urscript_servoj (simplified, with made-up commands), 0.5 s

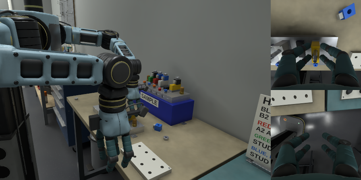R joints 93 109 -104 133 -99 82 -81, 297 -404 990, 0 0 -100, 27 -96 0, 32, tips 19 -24 131, 19 24 131, -19 24 131, -19 -24 131. L joints 87 14 -108 93 -95 71 11, 415 -6 921, 0 0 -100, 33 -94 0, 23, tips 19 19 130, 19 -20 130, -19 -20 130, -19 19 130. Torso joints 778. Base. Camera 264 -788 1288, 20 93 -30, 98 -21 2
right: servoj([1.6223, 1.8944, -1.8175, 2.3197, -1.7201, 1.4344, -1.4119])
right: rq_move(183)
right: set_thumb([0.019, -0.024, 0.131])
right: set_index([0.019, 0.024, 0.131])
right: set_middle([-0.019, 0.024, 0.131])
right: set_ring([-0.019, -0.024, 0.131])
left: servoj([1.5120, 0.2376, -1.8873, 1.6317, -1.6500, 1.2474, 0.1840])
left: rq_move(203)
left: set_thumb([0.019, 0.019, 0.130])
left: set_index([0.019, -0.020, 0.130])
left: set_middle([-0.019, -0.020, 0.130])
left: set_ring([-0.019, 0.019, 0.130])
set_torso([0.778])
set_base([0.000, 0.000, 0.0000])

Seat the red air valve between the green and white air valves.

right: servoj([1.6189, 1.8922, -1.8236, 2.3201, -1.7264, 1.4270, -1.4083])
right: set_middle([-0.019, 0.023, 0.131])
left: servoj([1.6503, 0.4166, -1.8206, 1.7821, -1.5432, 1.3444, 0.2615])
left: rq_move(185)
left: set_thumb([0.019, 0.023, 0.131])
left: set_index([0.019, -0.023, 0.131])
left: set_middle([-0.019, -0.023, 0.131])
left: set_ring([-0.019, 0.024, 0.131])
set_torso([0.781])
set_base([0.000, 0.000, 0.0003])
